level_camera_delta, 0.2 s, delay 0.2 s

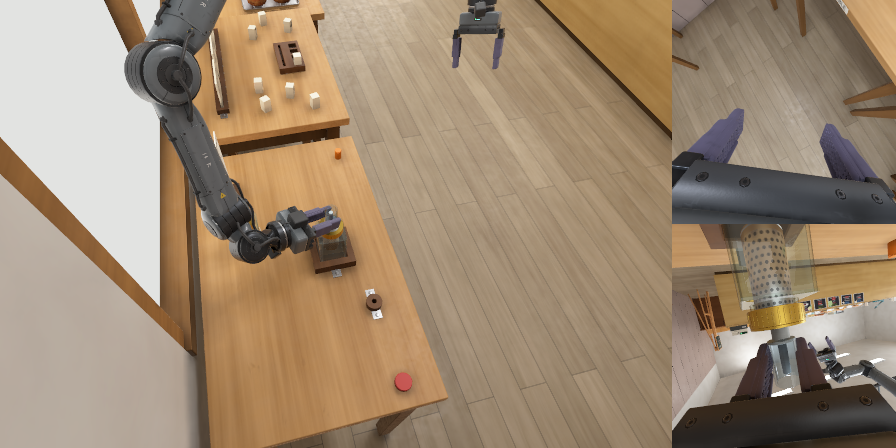R -4 775 532, 81 25 53, -55 0 84, 30. L 383 648 951, 7 89 -45, -86 28 43, 94. Base. Camera 944, 1 83 55, 100 -1 0

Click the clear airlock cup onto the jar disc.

R500512499499501501470 L500500500 B500500500
